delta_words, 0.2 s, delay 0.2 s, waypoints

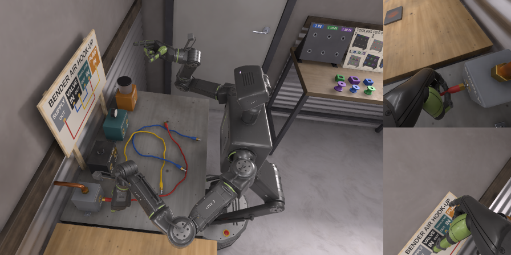R -152 560 864, -79 -5 -61, -61 -11 79, 72, tips 15 -12 123, 15 105 124, 6 44 74, -10 40 66, -22 39 60. L -242 995 402, -32 88 34, -5 -37 93, 0, tips 18 -37 106, 19 -54 108, 6 -46 62, -10 -43 56, -22 -42 51. Base. Camera 1911, 7 76 64, 100 -9 0

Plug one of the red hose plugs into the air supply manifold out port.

R left 1 down 1 open 1t500500500i500500500m500500500r500500501l500499500 L left 6 tipright 1 open 1t504474481i506525479m500500500r499500500l500500500 B501499500
